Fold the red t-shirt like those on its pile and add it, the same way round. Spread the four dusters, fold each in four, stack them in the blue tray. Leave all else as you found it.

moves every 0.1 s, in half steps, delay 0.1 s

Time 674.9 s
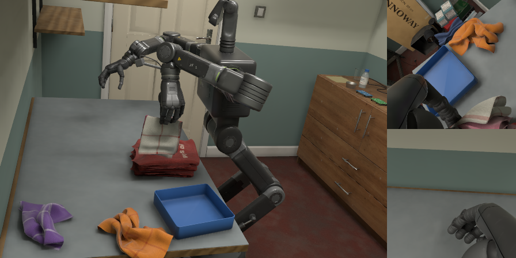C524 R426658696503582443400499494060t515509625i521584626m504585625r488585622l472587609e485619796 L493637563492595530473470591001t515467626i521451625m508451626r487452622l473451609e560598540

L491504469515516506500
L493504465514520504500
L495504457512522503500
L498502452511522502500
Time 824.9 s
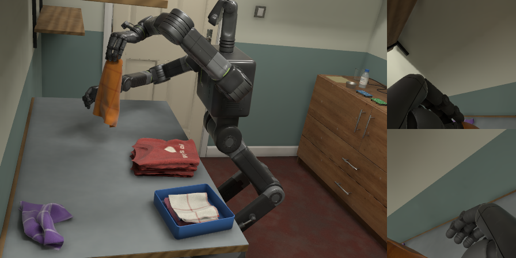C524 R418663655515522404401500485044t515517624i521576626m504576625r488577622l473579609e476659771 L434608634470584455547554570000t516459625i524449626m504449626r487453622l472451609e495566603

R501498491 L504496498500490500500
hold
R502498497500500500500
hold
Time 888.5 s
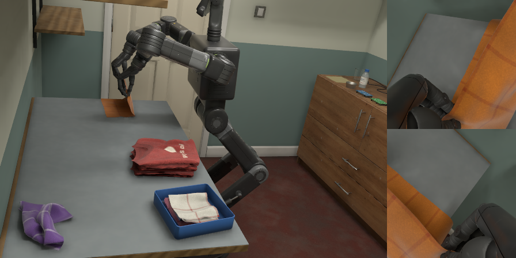C524 R426672768520598502412519456000t515540626i522550626m504548627r488547621l473549609e477607846 L442671714517597484597481488000t514455624i523445627m504448626r488453621l473451609e471591644

R476516490502498497500 L480516491503496495500
R474518489502500497500 L478520490503496495500
R474520489503500495500 L478524490503494495500
R476522490503498495500 L477526491501494494500
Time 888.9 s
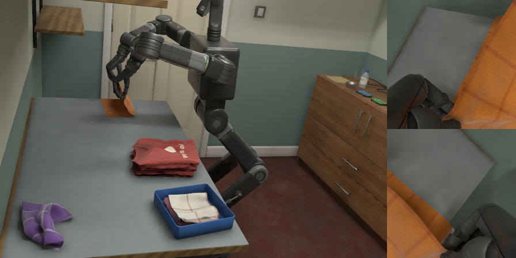C524 R420676766523597504413523456000t515540626i522550626m504548627r488547621l473549609e471606842 L437675712521597486597478490000t514455624i523445627m504448626r488453621l473451609e470594643

R476524490502498497500e473492475 L479526492501496494500
R477524491502500497500e476494479 L481526493502496497500
R480522491 L482524492501496498500
R482522492501500498500 L483524490501496498500
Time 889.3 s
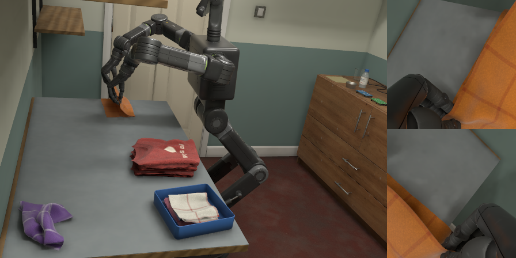C524 R415681765527596506414526455000t515540626i522550626m504548627r488547621l473549609e465605837 L433681711525596488596474493000t514455624i523445627m504448626r488453621l473451609e469599644

R482524492 L483524493501496498500
R482524492501500498500 L485524494502496497500e495518504
R483524493 L485524494e495514509
R485522494503500499500 L486524492501498498500
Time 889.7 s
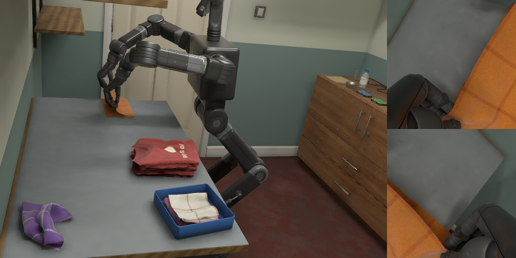C524 R410687763528596506415528455000t515540626i522550626m504548627r488547621l473549609e460607832 L429687709528595489596472496000t514455624i523445627m504448626r488453621l473451609e468604645

R488520493503500499500 L488522493
R491520495 L491522495503496499500
R491518495500500500500 L490518494
R493518496 L491516495500498500500
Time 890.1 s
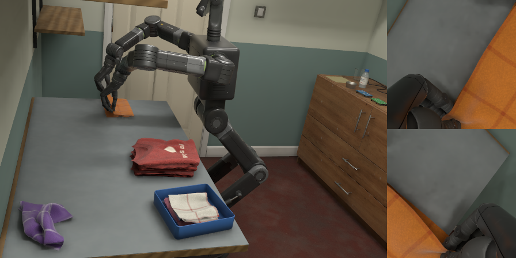C524 R408691762529595508415529456000t515540626i522550626m504548627r488547621l473549609e457608829 L426691709529595491596471497000t514455624i523445627m504448626r488453621l473451609e467606645

R493514496 L494514494499498502500
R498508496 L498508496
L501502498
hold
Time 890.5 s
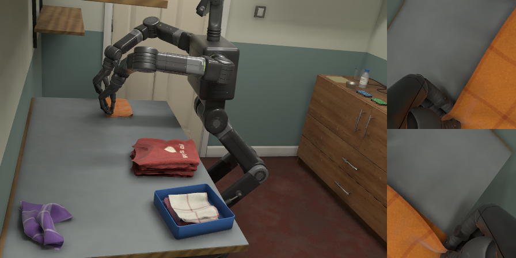C524 R407694762529595507415529456000t515540626i522550626m504548627r488547621l473549609e456610828 L425694708528595491596471498000t514455624i523445627m504448626r488453621l473451609e467609645

hold
hold
hold
R503496499 L504498500
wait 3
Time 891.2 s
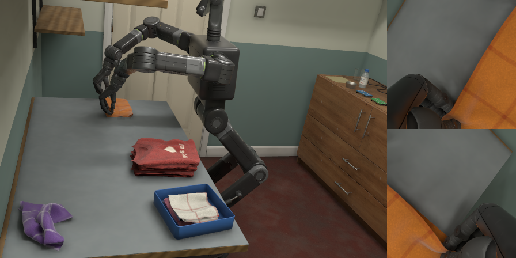C524 R407694762529595507415529456000t515540626i522550626m504548627r488547621l473549609e456610828 L425694708528596491596472498000t514455624i523445627m504448626r488453621l473451609e467609645

hold
R499498497 L498496499t503481492i497516494
R496496495t501511497i499495498m500498498r500501501l500501500 L494496499t502487495i497512496m500505497r500498500l500498500
R494496494t500502499i499503500m500505499r500508501l499507500 L494498499t501501499i498502498m500498499r500492500l499493501
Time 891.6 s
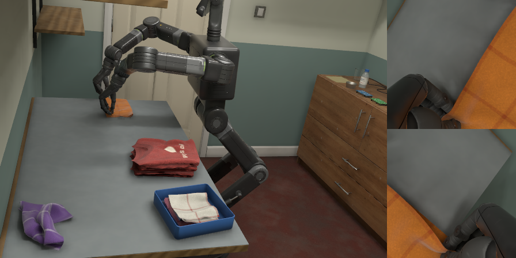C524 R406694762529595507415529456000t515540626i522550626m504548627r488547621l473549609e456610827 L425694708528596491596472498000t514455624i522445627m504448626r488453621l473451609e467609646

R494496494t500503499i499500500m500503499r500505500l500504500 L494498499t501503500i499503498m500499499r500494500l499495500
R494498494t501497499i499507500m500507499r500508500l500507500 L494496499t502510500i500494499m501494499r500492500l500492500
R494496494t502502498i500504499m500502499r500501500l500502500 L492496498t502506500i500500499m501498499r500498500l501497500
R496496495t502496498i500511499m500506500r500506500l500506500 L494498499t502510500i500494499m500493500r500493500l500493500
